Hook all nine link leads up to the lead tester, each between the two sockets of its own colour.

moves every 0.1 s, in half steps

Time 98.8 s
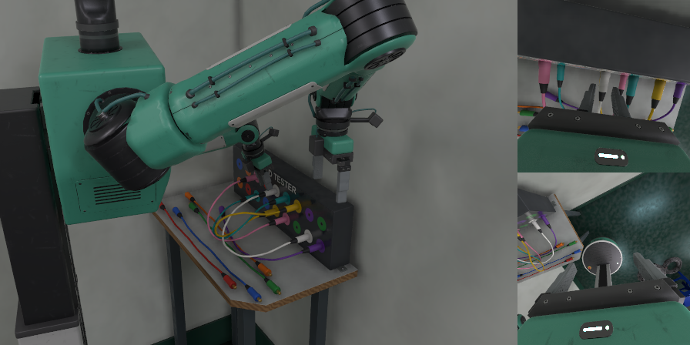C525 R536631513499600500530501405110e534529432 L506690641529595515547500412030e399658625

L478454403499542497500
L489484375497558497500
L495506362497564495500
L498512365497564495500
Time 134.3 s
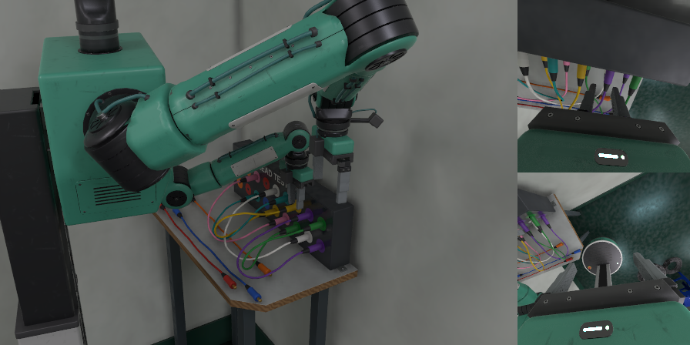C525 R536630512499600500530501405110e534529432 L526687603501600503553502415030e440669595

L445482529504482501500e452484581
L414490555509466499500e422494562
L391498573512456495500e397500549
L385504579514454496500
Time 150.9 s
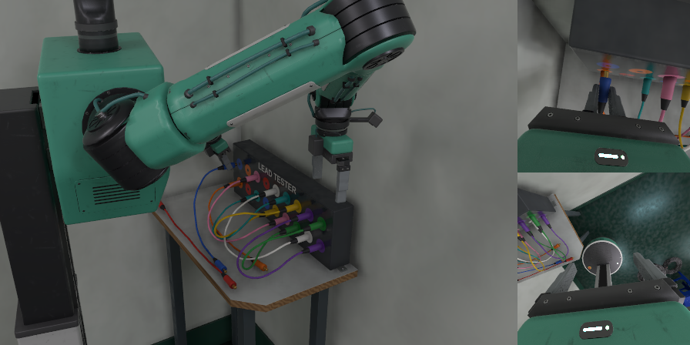C525 R536630513499600500530501405110e534529432 L474698694536591521549500413018e372632641

hold
L499498497
L500500500501500498500
L506500502
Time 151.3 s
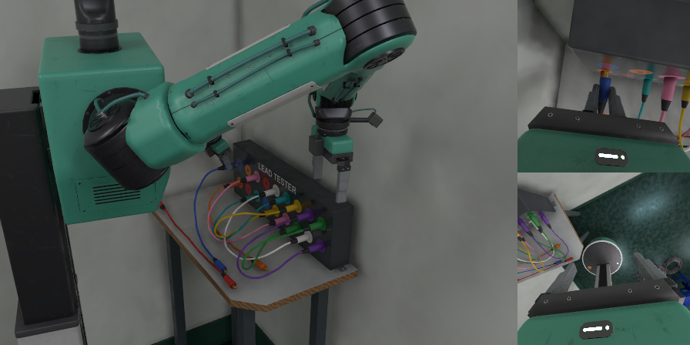C525 R536630513499600500530500405110e534529432 L475699695537591521550500413018e372632641

L510500503501500498500
L513498506
L515498507
L519496508
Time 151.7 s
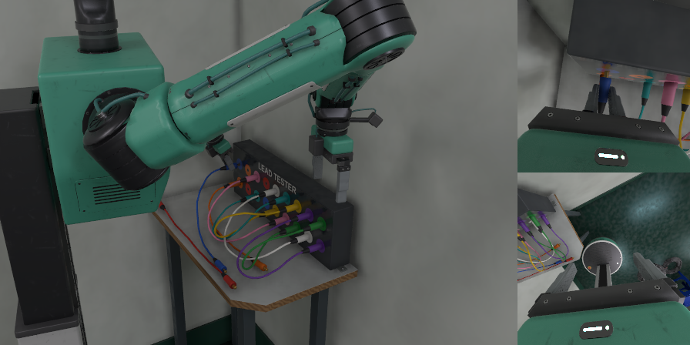C525 R536630513499600500530501405110e534529432 L476699696537591521550500413018e374633642

L524494512
L529496515
L532496518
L532496518
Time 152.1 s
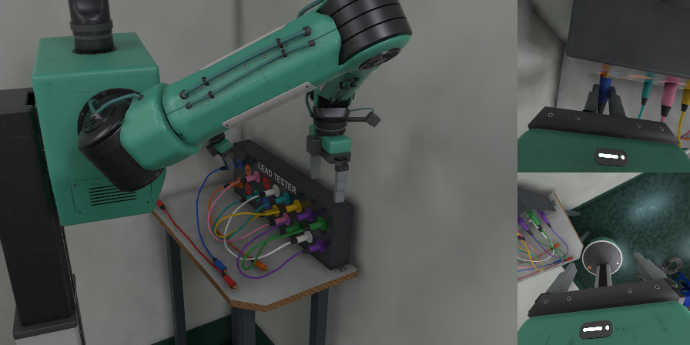C525 R535630512499600500531501405110e534529432 L477700696534592520550500413019e377634643

hold
hold
hold
L522494511
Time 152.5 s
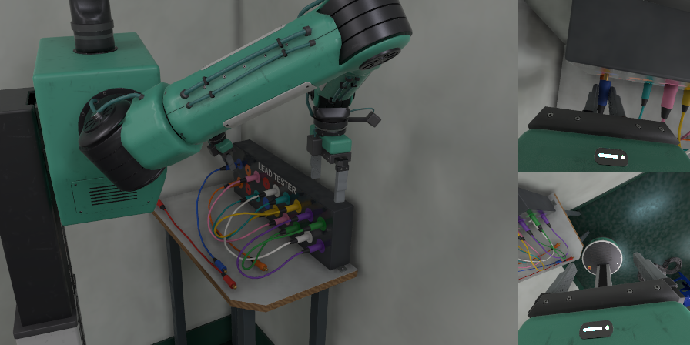C525 R535630512499600500530501405110e534529432 L477700696534592520550500413018e378634643

L517494507
L506494500
L495492494
L490492491
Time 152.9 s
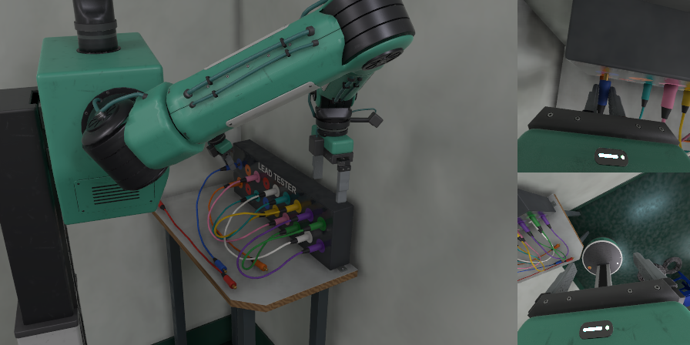C525 R536631513499600500530500405110e534529432 L477700696536591521550500413018e375633642

L485494489
L487496490
hold
hold
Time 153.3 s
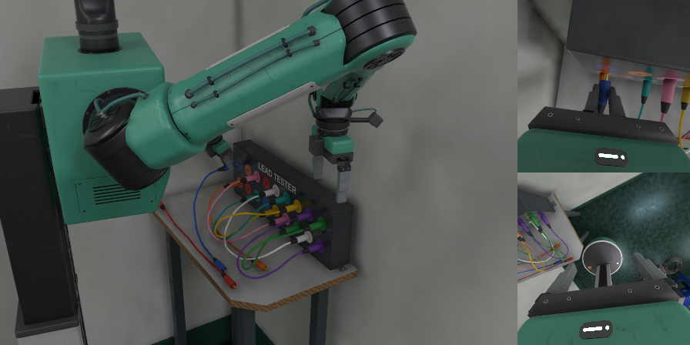C525 R536630513499600500530501405110e534529432 L476699695537590521549500413018e373633641

hold
L500496500499500502500
L500494500499500504500
L502494501496500505500
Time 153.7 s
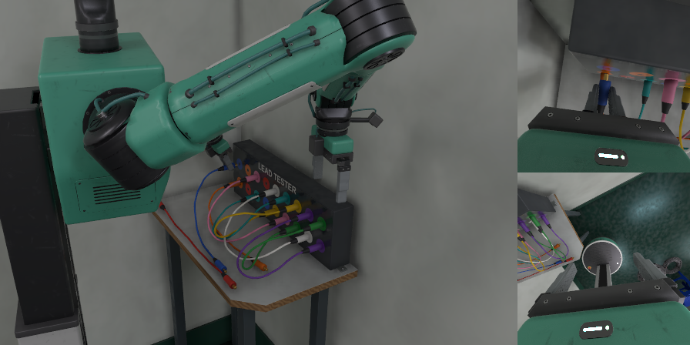C525 R536631513499600500530500405110e534529432 L475699695537591521550500413018e373633642

L506494502496498505500
L511496505
L517498507499500502500
L519498508
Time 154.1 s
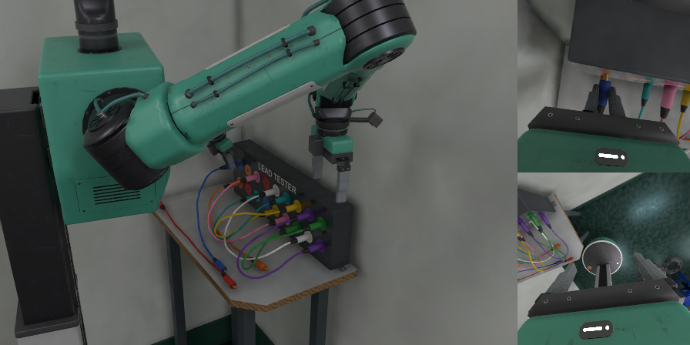C525 R536630513499600500530501405110e534529432 L477699697534592520550500414018e377633643

L522494511
L527494515
L530496518
L530496518
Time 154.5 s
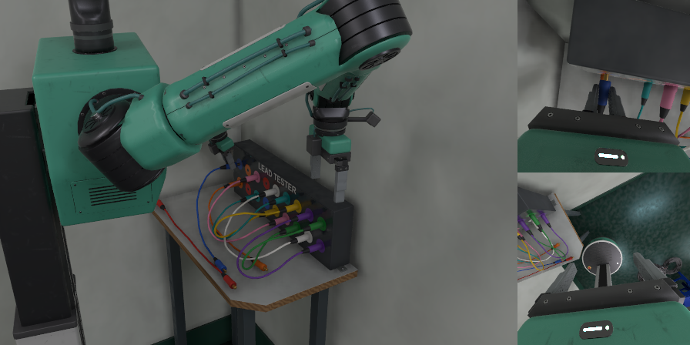C525 R535630512499600500531501405110e534529432 L477699697531594518551500414018e380633644

hold
hold
hold
L522494511
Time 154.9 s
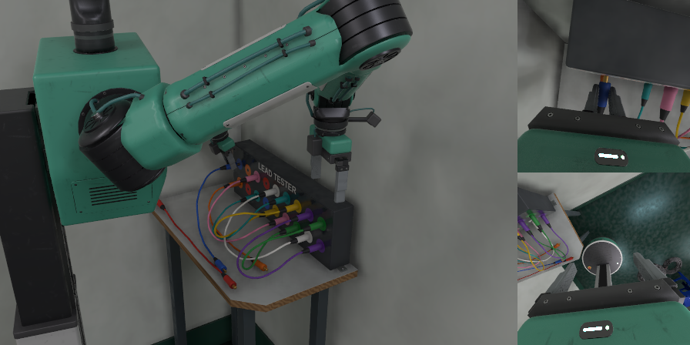C525 R535630512499600500530501405110e534529432 L478699697530594517550500414018e381633645

L517494507
L506494502
L495492494
L490492491
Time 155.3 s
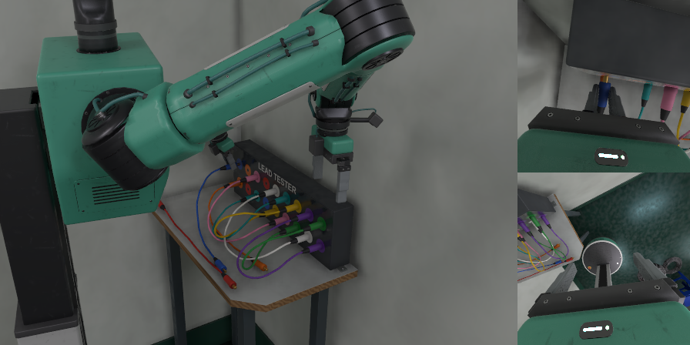C525 R536631513499600500530500405110e534529432 L478699697533593519550500413018e378632644

L485494489
hold
hold
L497498497
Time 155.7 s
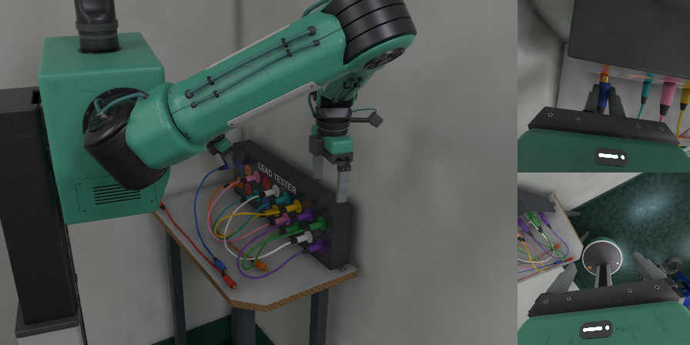C525 R536630513499600500530501405110e534529432 L476699696534592519550500413018e375632643

hold
hold
hold
L499496497499500502500
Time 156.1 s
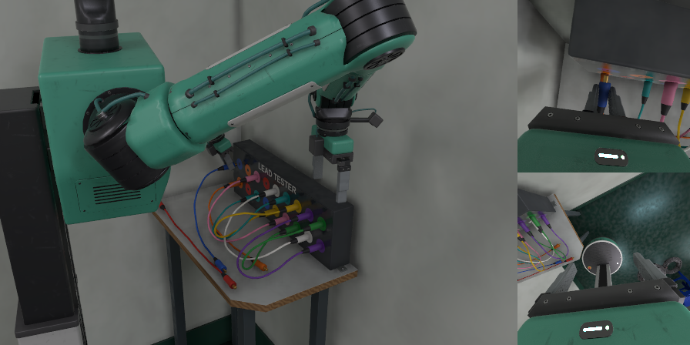C525 R536631513499600500530500405110e534529432 L476699696534592519550500413018e375632643

L501496498
L506498500499500504500
L510500501498502506500
L513498504
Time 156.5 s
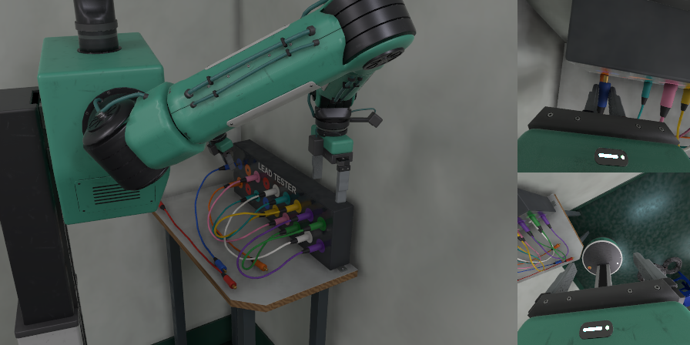C525 R536630513499600500530501405110e534529432 L477699696531593518550500413018e378632644

L515496507499500502500
L517496507
L520498510
L522500511
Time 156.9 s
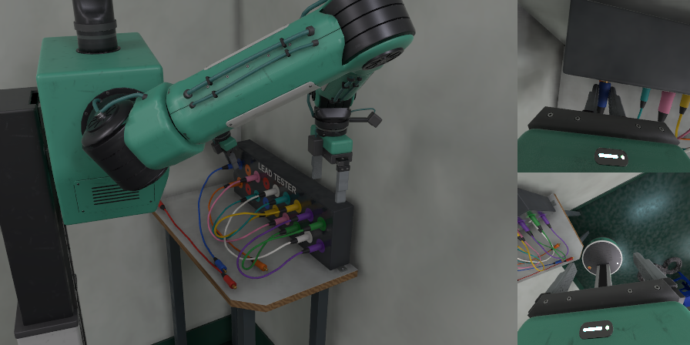C525 R535630513499600500530501405110e534529432 L480699698530594517550500413018e382633645

L518500510
L514500509
hold
hold
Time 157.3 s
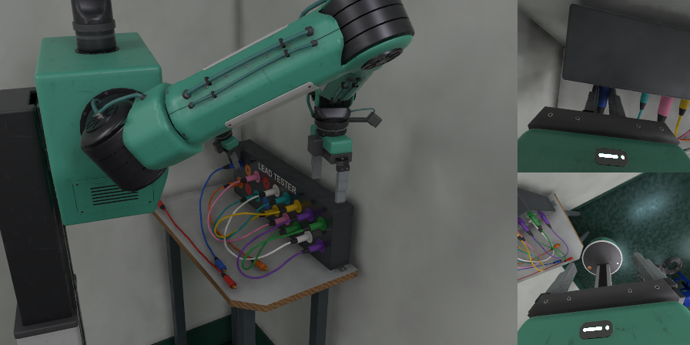C525 R535630512499600500530501405110e534529432 L481699698529594517550500413018e384633646

hold
L507500504
L504500501
L498500499
L497500497
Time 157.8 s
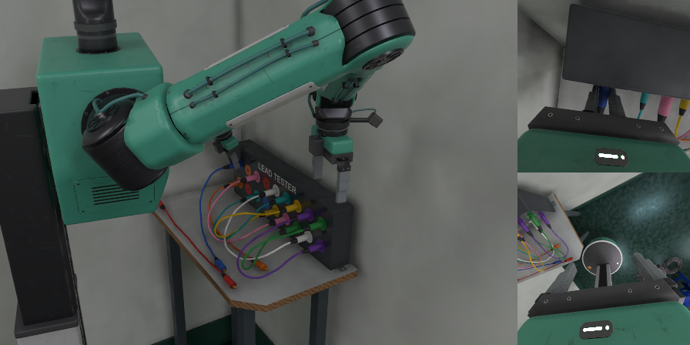C525 R536631513499600500530500405110e534529432 L481699698530594517550500413018e383633646

L497500497
hold
hold
L497498497500500500512
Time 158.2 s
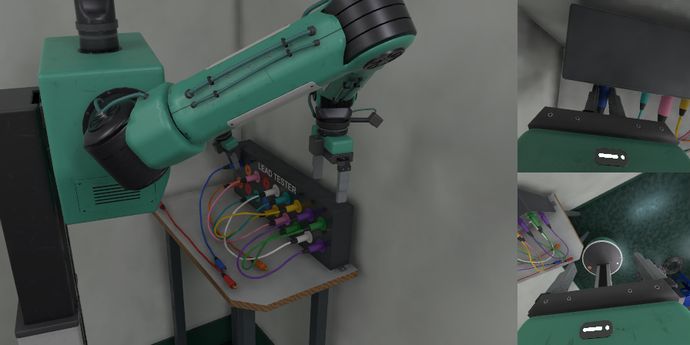C525 R536630513499600500530501405110e534529432 L481699698530594518550500413018e382633645

hold
hold
hold
L495488496
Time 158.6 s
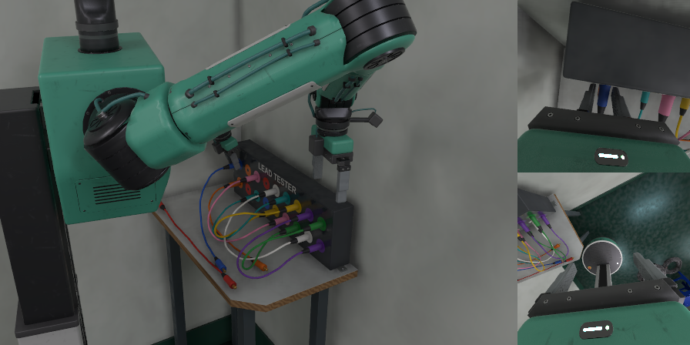C525 R536630513499600500530500405110e534529432 L480699698530594518550500413030e382633645

L489472495
L480450483501502498500
L472428462501508498500
L468432427499520496500
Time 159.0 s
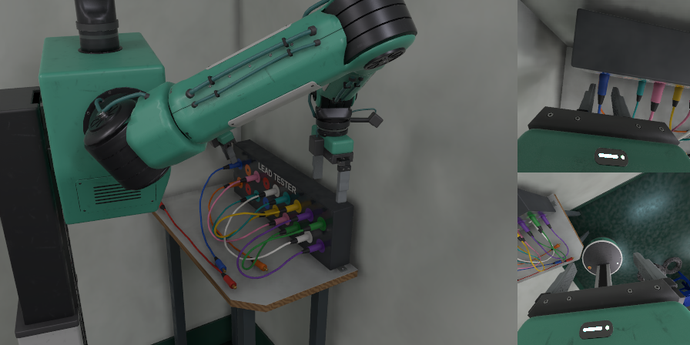C525 R536631513499600500530500405110e534529432 L477690695531593517548500412030e375627646

L473456391498534493500
L480484370497542491500
L484498363497544489500
L486506364497544489500
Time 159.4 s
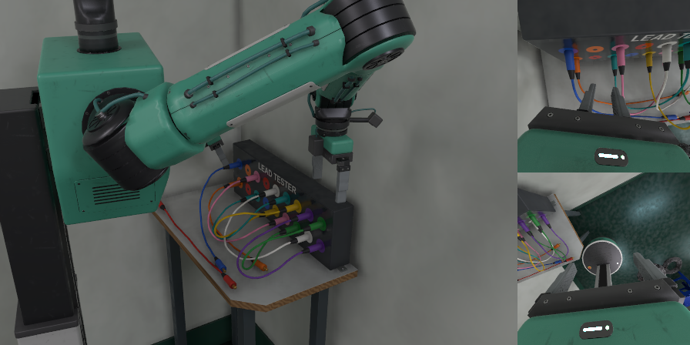C525 R536630513499600500530501405110e534529432 L473685673539592508526497403030e361625640

L486510364497544491500
L486510364497544491500
L486510364497546489500
L486512364495546488500
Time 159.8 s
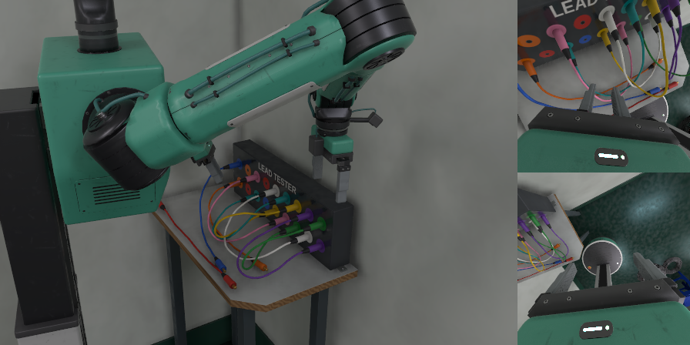C525 R536630513499600500530500405110e534529432 L470687641546588491489495401030e352625633

L486514364497546491500
L486518364497546491500
L488520364497546489500
L489532369497546489500
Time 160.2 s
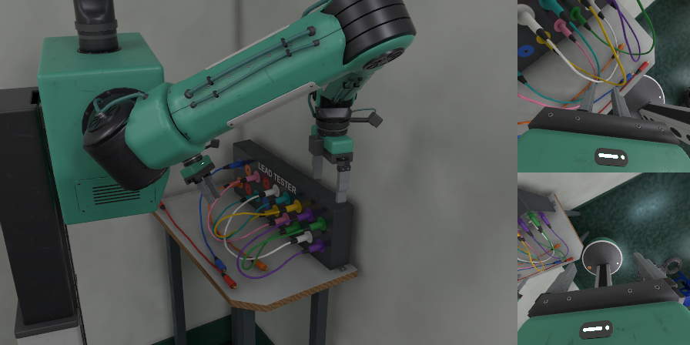C525 R536630513499600500530500405110e534529432 L467691613547584473456496410030e350625631

L491550376497546491500
L498572393497546491500e537548495
L511592418497542491500e550564488
L519590447496534492500e554560489
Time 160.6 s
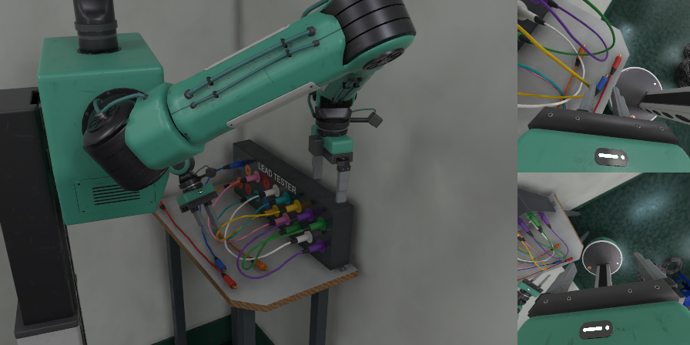C525 R536630513499600500530500405110e534529432 L467703592542581459432498427030e357634630

L518566474497524495500
L511538491501514498500
hold
L500502500
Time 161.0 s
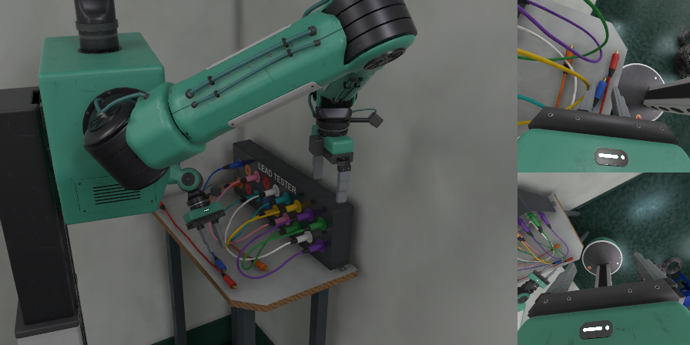C525 R536631513499600500530500405110e534529432 L470716587538579452421500438030e363640629

hold
hold
hold
L501520503500496500504
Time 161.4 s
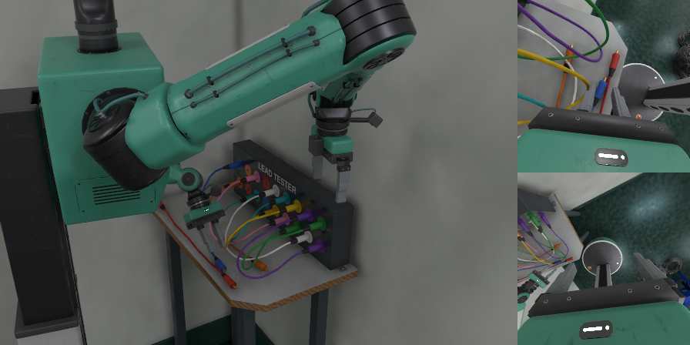C525 R536630513499600500530501405110e534529432 L470716587538579452421500438030e363640629

L504540508501494498500
L503548505
L501544503502498501500
L500536500
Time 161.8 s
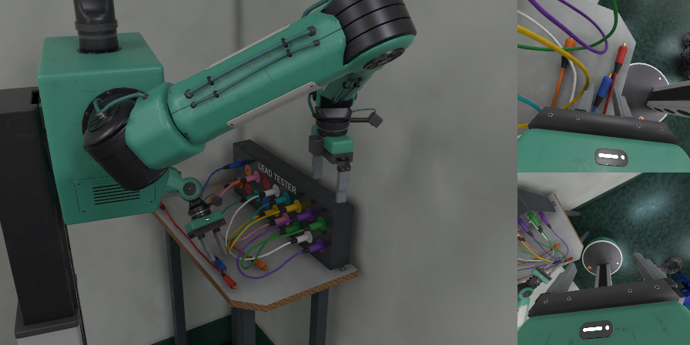C525 R536630513499600500530501405110e534529432 L471724588539579453423500436034e365644626

L499526497
L499512497
L498502499
hold
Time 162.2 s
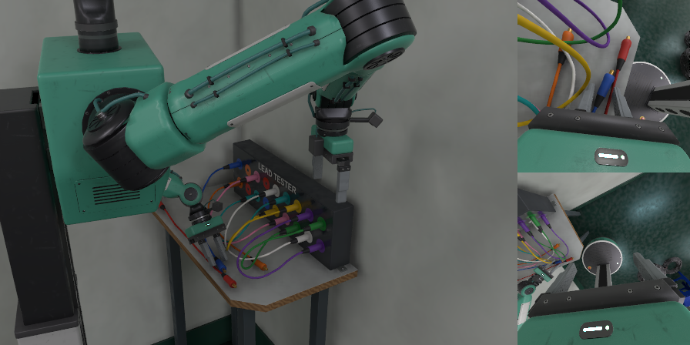C525 R536630513499600500530501405110e534529432 L471729589539579453423500436034e366646625

L498500499500500500466
hold
hold
hold
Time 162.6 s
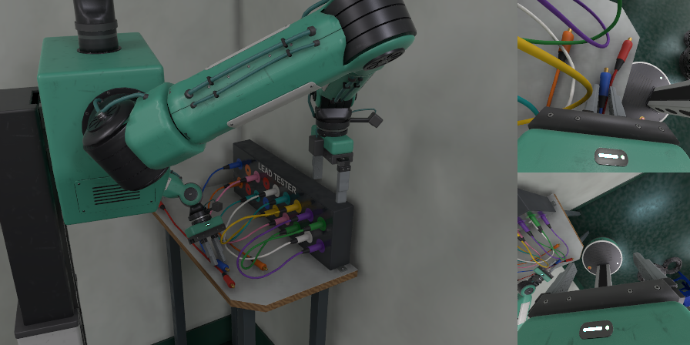C525 R536630513499600500530501405110e534529432 L471729588539579453423500436018e366646625

hold
hold
hold
hold
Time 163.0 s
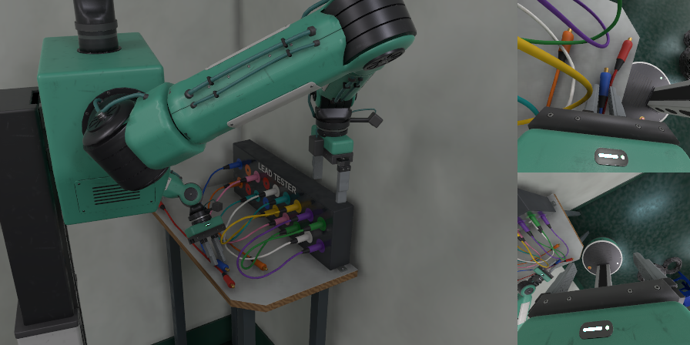C525 R536630513499600500530501405110e534529432 L471729588539579453423500436018e366646625

L487486500500494500500
L476464503500488500500e465478498
L472426508501478498500e442460497
L474396517501466498500e428448490
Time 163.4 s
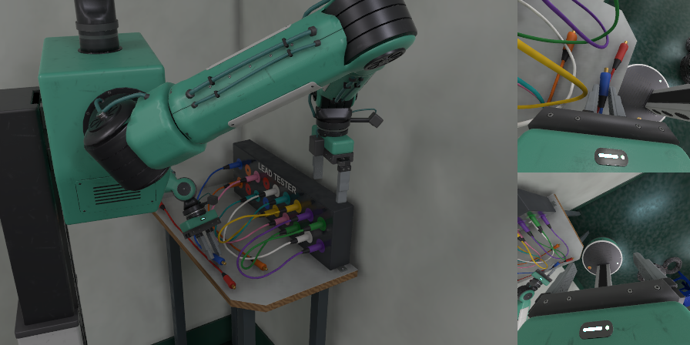C525 R536631513499600500530500405110e534529432 L468721590543579457429500429018e358641624

L483378534500456500500e427450479
L498378554500448500500e435468465
L513394579500444500500e453492456
L527416603501440498500e477516453
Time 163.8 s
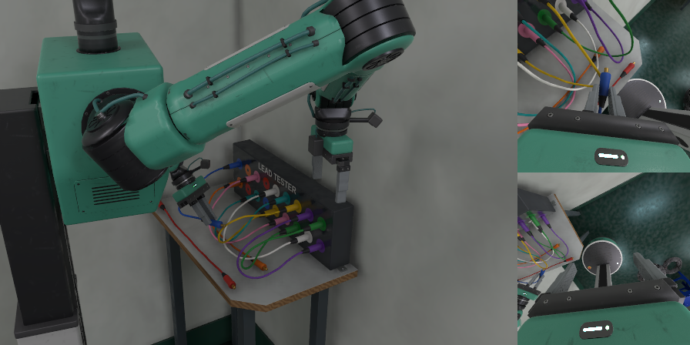C525 R536630513499600500530501405110e534529432 L466697601555579475459500409018e345633618

L538448621501438498500
L546480629501440498500
L553506632500440500500
L558522625502442501500
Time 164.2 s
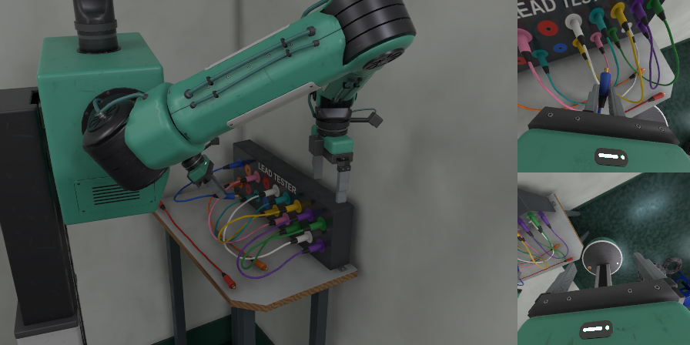C525 R536630513499600500530501405110e534529432 L476691628561579500501499400018e350644611

L565544608502444501500
L568566590502446501500
L565584568500452500500
L556590549501460498500e603572440
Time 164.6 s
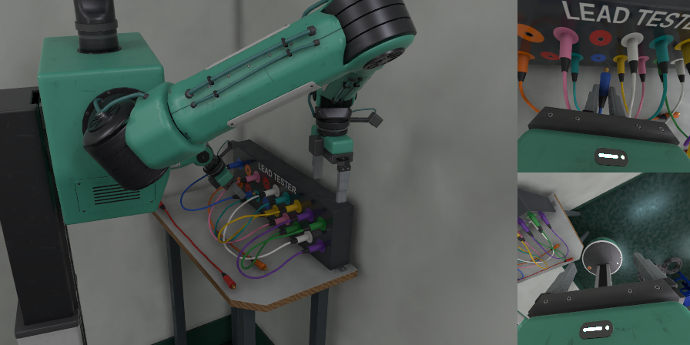C525 R536630513499600500530500405110e534529432 L489704648557579523539499408018e370662603

L539576529503474499500
L521554513502488501500
L509524505500496500500
L502508501
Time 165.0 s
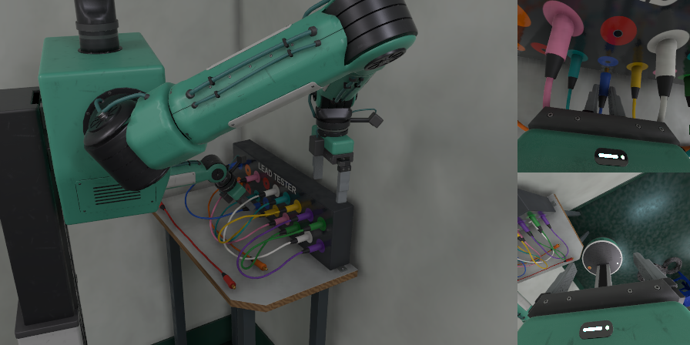C525 R536630513499600500530501405110e534529432 L495716653554579531550500413018e380668596

L500498500500500500500
hold
hold
L503498499
